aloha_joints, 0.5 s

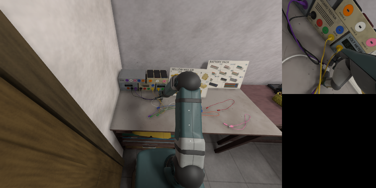R joints 1 46 104 -7 -8, 656 -1 2, 1 -9 -100, 100 10 0, 11, tips 17 28 106, 18 65 107, 6 43 74. Torso joints 626. Base. Camera 20 176 757, 68 3 -74, 4 -100 0
[0.019, 0.804, 1.807, -0.125, -0.147, 0.12, 0.017, 0.028, 0.106, 0.018, 0.065, 0.107, 0.006, 0.043, 0.074, 0.626, 0.000, 0.000, 0.000]

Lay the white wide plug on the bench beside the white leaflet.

[0.015, 0.766, 1.895, -0.176, -0.144, 0.14, 0.017, 0.027, 0.107, 0.017, 0.067, 0.108, 0.006, 0.044, 0.075, 0.625, 0.000, 0.000, 0.000]
